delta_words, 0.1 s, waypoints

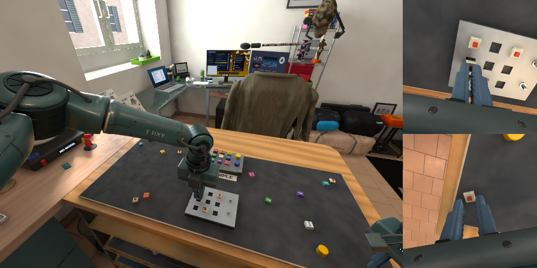R 398 453 143, 1 100 0, -21 0 98, 18. L -8 436 336, -1 100 -1, 96 0 -29, 5. Base. Camera 496, 0 53 85, 100 0 0

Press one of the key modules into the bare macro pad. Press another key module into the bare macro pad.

R down 6 away 1 tipaway 0 L right 1 down 3 tipaway 0 close 5 B500500500
